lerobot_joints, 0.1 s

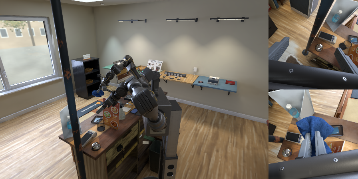R joints 147 34 -117 120 -72 5 -2, 545 -255 418, 62 -7 -78, -11 -99 0, 10. L joints 157 41 -102 134 -69 14 -6, 443 198 489, 69 -21 -70, -28 -96 0, 110. Torso joints 909. Base. Camera 278 1133 1001, -5 -92 -38, -100 6 0
{"right_j1.pos": 146.6, "right_j2.pos": 33.6, "right_j3.pos": -116.8, "right_j4.pos": 119.8, "right_j5.pos": -72.2, "right_j6.pos": 4.7, "right_j7.pos": -1.9, "right_grip.pos": 9, "left_j1.pos": 157.2, "left_j2.pos": 41.3, "left_j3.pos": -101.7, "left_j4.pos": 134.2, "left_j5.pos": -68.5, "left_j6.pos": 13.7, "left_j7.pos": -6.3, "left_grip.pos": 100, "t1.pos": 909.3, "forward.pos": 0.0, "left.pos": 0.0, "turn_left.pos": 0.0}

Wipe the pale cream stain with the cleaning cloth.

{"right_j1.pos": 142.3, "right_j2.pos": 28.3, "right_j3.pos": -116.0, "right_j4.pos": 125.4, "right_j5.pos": -72.2, "right_j6.pos": -0.3, "right_j7.pos": 11.3, "right_grip.pos": 6, "left_j1.pos": 157.2, "left_j2.pos": 41.3, "left_j3.pos": -101.7, "left_j4.pos": 134.1, "left_j5.pos": -68.5, "left_j6.pos": 13.7, "left_j7.pos": -6.4, "left_grip.pos": 100, "t1.pos": 909.2, "forward.pos": 0.0, "left.pos": 0.0, "turn_left.pos": 0.0}
